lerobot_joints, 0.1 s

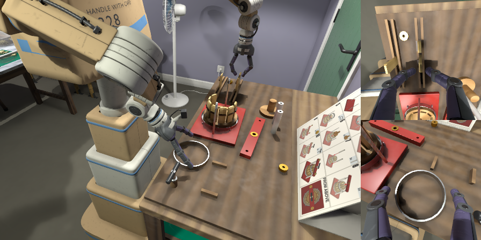R joints 77 5 -137 109 -30 -65 -113, 357 -88 870, 61 20 -77, 32 -95 0, 126, tips 0 -75 146, 0 74 147. L joints 94 43 -124 72 -61 11 -60, 434 423 937, 0 0 -100, 100 -3 0, 20, tips 0 18 146, 0 -18 147. Torso joints 620. Base. Camera 516 -590 1394, -29 74 -61, 93 36 0
{"right_j1.pos": 77.1, "right_j2.pos": 5.4, "right_j3.pos": -137.2, "right_j4.pos": 108.9, "right_j5.pos": -30.3, "right_j6.pos": -65.5, "right_j7.pos": -112.5, "right_grip.pos": 100, "right_thumb_x.pos": 0.0, "right_thumb_y.pos": -74.7, "right_thumb_z.pos": 146.0, "right_index_x.pos": 0.0, "right_index_y.pos": 74.1, "right_index_z.pos": 146.9, "left_j1.pos": 93.9, "left_j2.pos": 42.8, "left_j3.pos": -123.5, "left_j4.pos": 72.5, "left_j5.pos": -60.9, "left_j6.pos": 11.4, "left_j7.pos": -59.9, "left_grip.pos": 16, "left_thumb_x.pos": 0.0, "left_thumb_y.pos": 18.1, "left_thumb_z.pos": 146.4, "left_index_x.pos": 0.0, "left_index_y.pos": -18.2, "left_index_z.pos": 147.1, "t1.pos": 620.0, "forward.pos": 0.0, "left.pos": 0.0, "turn_left.pos": 0.0}

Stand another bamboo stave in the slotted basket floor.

{"right_j1.pos": 77.1, "right_j2.pos": 5.4, "right_j3.pos": -137.1, "right_j4.pos": 108.9, "right_j5.pos": -30.4, "right_j6.pos": -65.5, "right_j7.pos": -112.5, "right_grip.pos": 100, "right_thumb_x.pos": 0.0, "right_thumb_y.pos": -74.8, "right_thumb_z.pos": 146.0, "right_index_x.pos": 0.0, "right_index_y.pos": 74.1, "right_index_z.pos": 147.0, "left_j1.pos": 92.8, "left_j2.pos": 43.1, "left_j3.pos": -123.3, "left_j4.pos": 72.2, "left_j5.pos": -59.7, "left_j6.pos": 11.1, "left_j7.pos": -59.8, "left_grip.pos": 15, "left_thumb_x.pos": 0.0, "left_thumb_y.pos": 18.1, "left_thumb_z.pos": 146.4, "left_index_x.pos": 0.0, "left_index_y.pos": -18.1, "left_index_z.pos": 147.1, "t1.pos": 620.0, "forward.pos": 0.2, "left.pos": -0.2, "turn_left.pos": 0.0}
